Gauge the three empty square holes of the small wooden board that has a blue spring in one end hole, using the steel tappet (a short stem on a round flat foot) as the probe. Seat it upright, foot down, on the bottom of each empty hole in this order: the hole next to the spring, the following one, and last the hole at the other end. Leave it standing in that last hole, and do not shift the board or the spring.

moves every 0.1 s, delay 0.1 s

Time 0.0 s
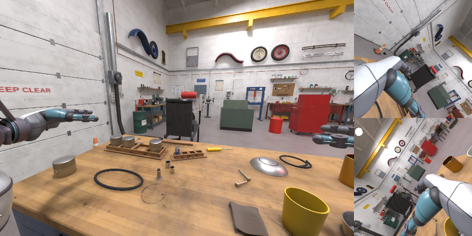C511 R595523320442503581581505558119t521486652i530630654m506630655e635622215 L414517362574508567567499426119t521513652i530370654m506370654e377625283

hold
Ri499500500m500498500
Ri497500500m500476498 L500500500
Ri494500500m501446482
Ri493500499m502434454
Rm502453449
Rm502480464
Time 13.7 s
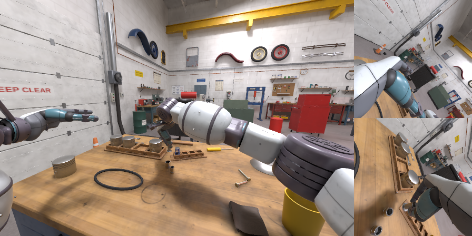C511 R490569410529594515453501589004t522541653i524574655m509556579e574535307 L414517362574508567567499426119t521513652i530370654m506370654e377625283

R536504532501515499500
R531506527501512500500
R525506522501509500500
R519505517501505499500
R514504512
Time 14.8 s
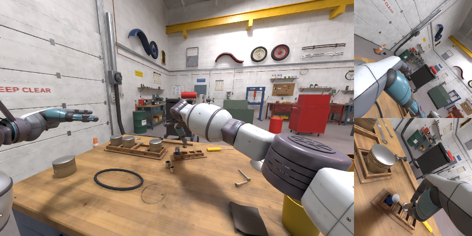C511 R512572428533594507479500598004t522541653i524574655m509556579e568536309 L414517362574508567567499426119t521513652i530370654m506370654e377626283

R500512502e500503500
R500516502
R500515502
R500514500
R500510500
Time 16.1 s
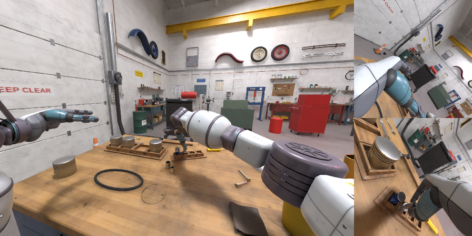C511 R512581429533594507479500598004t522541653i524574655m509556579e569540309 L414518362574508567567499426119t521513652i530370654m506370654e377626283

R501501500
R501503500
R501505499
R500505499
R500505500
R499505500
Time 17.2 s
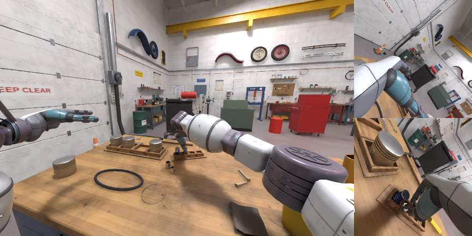C511 R513586429533594507478500598004t522541653i524574655m509556579e570543309 L414518362574508567567499426119t521513652i530370654m506370654e377626283

R500500500
hold
hold
hold
R500500500
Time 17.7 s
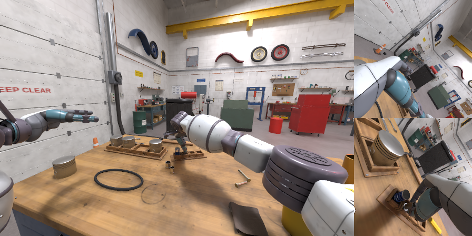C511 R513586429533594507478500598004t522540653i524574655m509556579e570544309 L414518362574508567567499426119t521513652i530370654m506370654e377626283

Rt503513497
hold
R500494500
R500487500
R506481501
R514481502
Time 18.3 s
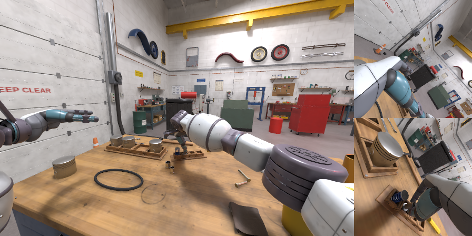C511 R513584429533594507479500598004t522540653i524574655m509556579e569542309 L414518362574508567567499426119t521513652i530370654m506370654e377626283

R522488504
R524497505
R522504505
R516506504
R509504502
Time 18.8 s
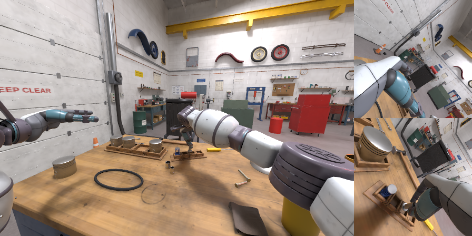C511 R522580431533594507478500598004t522540653i524574655m509556579e574541308 L414518362574508567567499426119t521513652i530370654m506370654e377626283

hold
hold
hold
R500501500
hold
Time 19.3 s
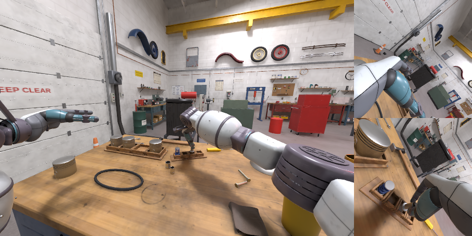C511 R525581432533594507478500598004t522540653i524574655m509556579e575542307 L414518362574508567567499426119t521513652i530370654m506370654e377626283

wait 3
R499500499
R499502498
R499504498e503499499
R500505499
R500505500
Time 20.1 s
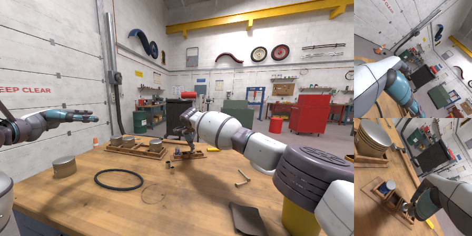C511 R524582431533594507478500598004t522540653i524574655m509556579e576542307 L414518362574508567567499426119t521513652i530370654m506370654e377626283

R500505501
R500506500
R500506500
R500506500
R500506500
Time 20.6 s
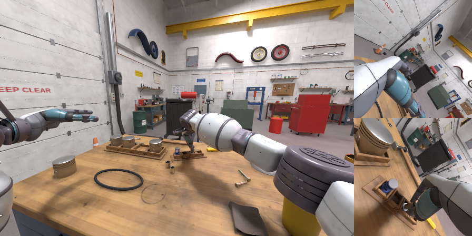C511 R524584431533594507478500598004t522540653i524574655m509556579e576543307 L414518362574508567567499426119t521513652i530370654m506370654e377626283

R500506500
R500504500
R500500500
hold
hold
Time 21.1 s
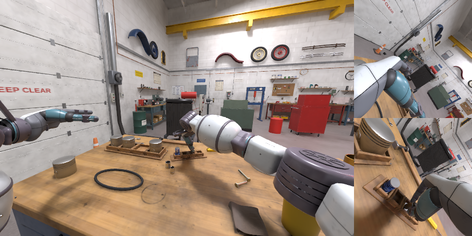C511 R524586431533594507479500598004t522540653i524574655m509556579e576544307 L414518362574508567567499426119t521513652i530370654m506370654e377626283

hold
hold
hold
R500492500
R502484500
R509480502
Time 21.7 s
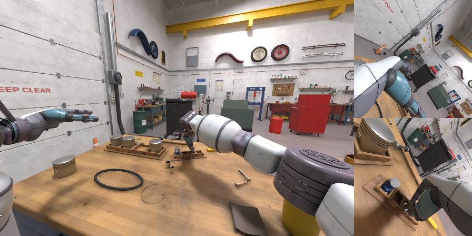C511 R524585431533594507478500598004t522540653i524574655m509556579e576544307 L414518362574508567567499426119t521513652i530370654m506370654e377626283

R517483503
R523491505
R524499505
R520505504
R514505503
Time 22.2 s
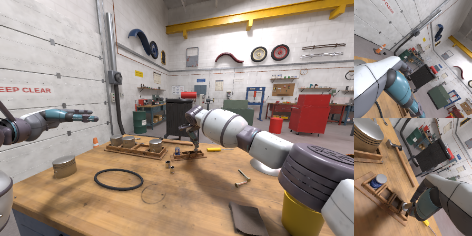C511 R533579433533594507478500598004t522540653i524574655m509556579e579541306 L414518362574508567567499426119t521513652i530370654m506370654e377626283

R507504502
hold
hold
hold
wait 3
R500500500
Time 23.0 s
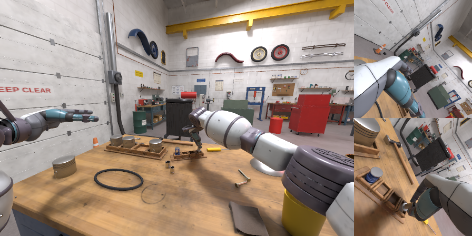C511 R537581434533594507479500598004t522540653i524574655m509556579e581543306 L414518362574508567567499426119t521513652i530370654m506370654e377626283

R501501500
R501503500
R501505500
R500506500
R500506500
R500505499e502501499
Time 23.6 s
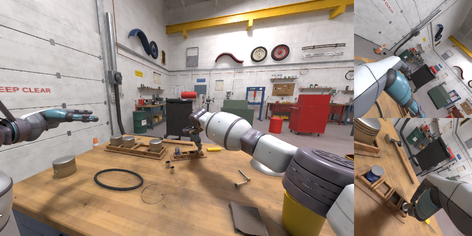C511 R537583434533594507478500598004t522540653i524574655m509556579e581544306 L414518362574508567567499426119t521513652i530370654m506370654e377626283

R500505499e502500499
R500505500e501500500
R500506500
R500506501
R500505500
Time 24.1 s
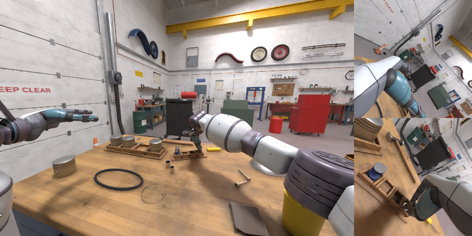C511 R537586433533594507478500598004t522540653i524574655m509556579e582544305 L414517362574508567567499426119t521513652i530370654m506370654e377626283

R500500500
hold
R500500501
hold
hold
hold
